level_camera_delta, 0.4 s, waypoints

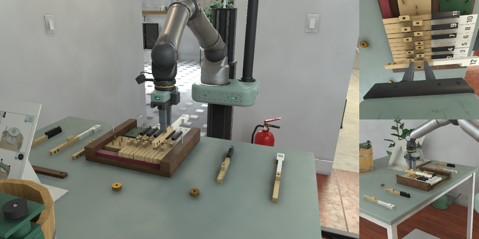R -46 342 877, 0 100 0, 36 0 93, 25. Base. Camera 464, 0 34 94, 100 0 0

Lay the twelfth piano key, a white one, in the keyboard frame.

R398504543500500500488 B500500500
